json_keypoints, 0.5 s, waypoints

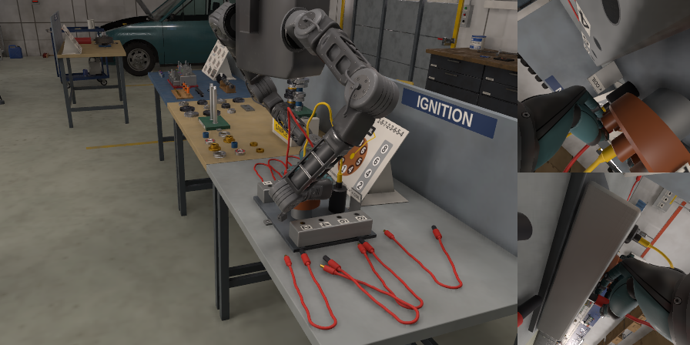R 45 164 894, 99 -3 -13, 3 100 -3, 12, tips 5 30 124, 27 56 125, 5 58 125, -13 55 122. L 51 311 927, -62 -78 -10, 77 -63 11, 8, tips 9 -34 124, 19 -56 126, 3 -56 126, -13 -50 122. Base. Camera 950 1231 1500, -54 -74 -39, -81 58 2
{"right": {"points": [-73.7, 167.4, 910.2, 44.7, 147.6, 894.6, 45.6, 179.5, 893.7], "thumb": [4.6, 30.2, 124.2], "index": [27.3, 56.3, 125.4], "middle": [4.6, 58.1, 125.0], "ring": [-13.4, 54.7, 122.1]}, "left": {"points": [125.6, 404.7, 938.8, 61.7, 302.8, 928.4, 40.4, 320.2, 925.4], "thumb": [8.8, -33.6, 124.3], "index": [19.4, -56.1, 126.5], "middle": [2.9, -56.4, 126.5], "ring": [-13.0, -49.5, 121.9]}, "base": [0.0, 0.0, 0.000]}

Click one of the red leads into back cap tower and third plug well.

{"right": {"points": [-72.8, 161.0, 898.4, 45.6, 147.8, 880.8, 46.0, 167.8, 879.7], "thumb": [19.4, 71.1, 105.8], "index": [19.8, 37.4, 116.6], "middle": [4.6, 48.0, 120.0], "ring": [-12.2, 48.6, 119.1]}, "left": {"points": [126.6, 402.6, 935.5, 60.2, 303.0, 923.0, 44.8, 315.5, 920.8], "thumb": [16.0, -47.2, 121.7], "index": [20.2, -45.2, 123.7], "middle": [4.5, -49.3, 124.0], "ring": [-12.7, -48.1, 121.2]}}
